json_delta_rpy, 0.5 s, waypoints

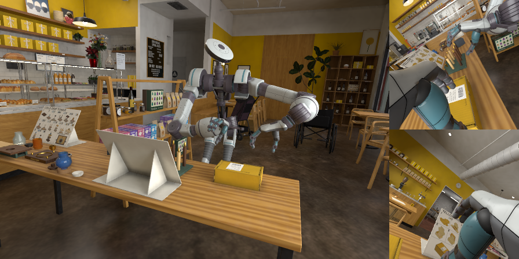R 648 147 212, 77 -20 -61, 59 -16 79, 86, tips 21 4 153, 30 111 155, 5 111 155. L 695 434 196, -3 -18 -98, -19 97 -17, 87, tips 21 -4 153, 30 -112 155, 6 -111 155. Base. Camera 1951 506 530, -92 -34 -21, -36 93 4

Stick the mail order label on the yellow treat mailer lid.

{"right": {"position": {"x": 0.0, "y": 0.1, "z": 0.0}, "thumb": {"thumb_x": 0.1, "thumb_y": -0.1, "thumb_z": 0.0}, "index": {"index_x": 0.0, "index_y": 0.7, "index_z": -0.1}, "middle": {"middle_x": 0.1, "middle_y": 0.2, "middle_z": 0.0}}, "left": {"position": {"x": -10.2, "y": 45.3, "z": 20.3}, "rotation": {"roll": 0.1, "pitch": 0.2, "yaw": 0.0}, "thumb": {"thumb_x": -0.1, "thumb_y": 0.4, "thumb_z": -0.3}, "index": {"index_x": -1.0, "index_y": 0.1, "index_z": 0.0}, "middle": {"middle_x": 0.0, "middle_y": -0.4, "middle_z": 0.1}}, "base": {"forward": 0.0, "left": -0.1, "turn_left": 0.0}}
